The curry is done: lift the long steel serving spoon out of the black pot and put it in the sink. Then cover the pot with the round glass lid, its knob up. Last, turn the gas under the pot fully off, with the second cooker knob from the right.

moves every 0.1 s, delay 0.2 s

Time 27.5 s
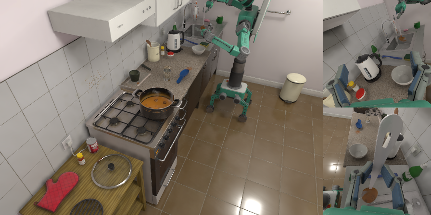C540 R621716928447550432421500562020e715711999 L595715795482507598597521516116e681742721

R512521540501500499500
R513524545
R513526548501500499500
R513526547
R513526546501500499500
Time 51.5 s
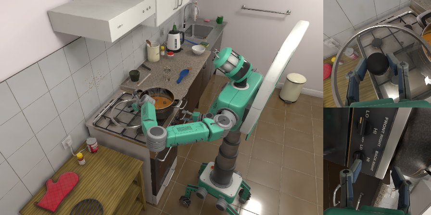C540 R542825597409516539481402497065e638790639 L448755552443564552567500574042e491711442

R493521480513500503500 L532496544500507501500
R494518483511500502500 L532497543501507501500
R496513487508500501500 L532497543501507500500
R498508491509500499500 L533497544500507500500e499502542
R500503496523500490500 L533497544500507500500
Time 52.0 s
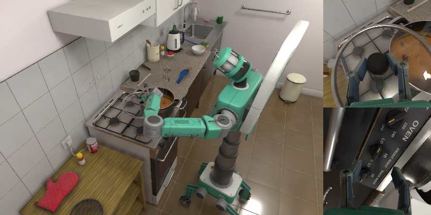C540 R537837586409502542486405473065e630797624 L464756576451564559577500564042e488710463

R501500499539500481500e490496500 L532498543501507500500
R501498500547500478500 L529498539501505501500
R502498500548500477500 L526500535500504501500
R501498500549500476500e486492502 L522502529
R501498500546500478500 L518504523
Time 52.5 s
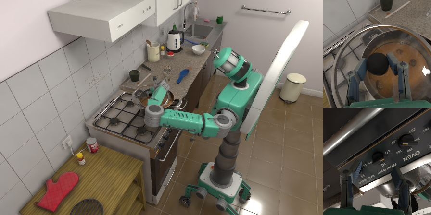C540 R537839584409500542465444424065e624794623 L479757600458564564583500556042e490710484

R501498500528501487500 L514502516
R501498500510501496500 L510500510
R501499499501500499500 L506498504
hold
hold
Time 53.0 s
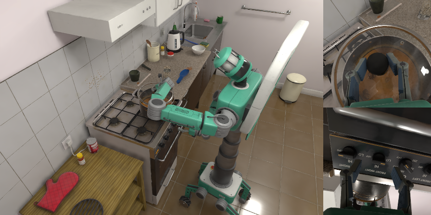C540 R537839585409499542458500409065e620792623 L486760611458564564584500554042e492712494

L502496499
hold
hold
hold
R501498499 L503496499
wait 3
R495498502 L503502498499500499500
R489497505 L503508497498500498500
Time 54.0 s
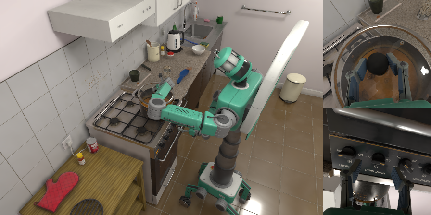C540 R536839584409500542458500409065e620792623 L486761611459564564584500554042e492712494

R485497506 L503512497497500498500
R485497506 L503512498497500499500
R488497506 L504510498497500499500
R492498504 L503508497497500499500
R497498502 L503503497
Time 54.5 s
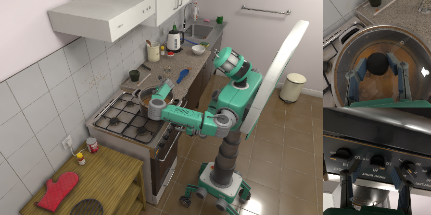C540 R529838587409500542458500409065e616790623 L487768610461569561584500554042e492714496

R500498500
L502498499
hold
L502496499
hold
R501498500
